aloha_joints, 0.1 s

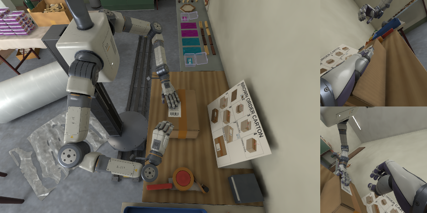R joints -16 60 10 87 -18 80 66, 416 -369 1034, 42 79 -45, -2 50 86, 18, tips 15 30 124, 21 63 125, 4 63 125, -13 64 122, -27 66 109. L joints 61 28 -102 102 25 -14 37, 430 -100 864, 11 -38 -92, -26 88 -40, 27, tips 56 -104 74, 26 -141 99, 3 -151 104, -18 -143 99, -40 -123 85. Torso joints 760. Base. Camera 428 -714 1719, -5 56 -82, 100 2 -5
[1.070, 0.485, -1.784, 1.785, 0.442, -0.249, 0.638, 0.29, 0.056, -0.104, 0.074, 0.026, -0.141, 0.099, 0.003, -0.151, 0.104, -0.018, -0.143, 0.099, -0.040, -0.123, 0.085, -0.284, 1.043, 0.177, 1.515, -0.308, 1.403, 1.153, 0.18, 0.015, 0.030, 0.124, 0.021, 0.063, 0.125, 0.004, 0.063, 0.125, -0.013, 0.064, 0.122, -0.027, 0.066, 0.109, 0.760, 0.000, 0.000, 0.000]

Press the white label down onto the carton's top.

[1.100, 0.456, -1.821, 1.767, 0.475, -0.274, 0.641, 0.27, 0.056, -0.104, 0.074, 0.027, -0.142, 0.098, 0.006, -0.148, 0.108, -0.018, -0.145, 0.097, -0.040, -0.122, 0.086, -0.282, 1.049, 0.180, 1.502, -0.300, 1.417, 1.158, 0.19, 0.015, 0.030, 0.124, 0.021, 0.063, 0.125, 0.004, 0.063, 0.125, -0.013, 0.064, 0.122, -0.028, 0.066, 0.109, 0.760, 0.000, 0.000, 0.000]
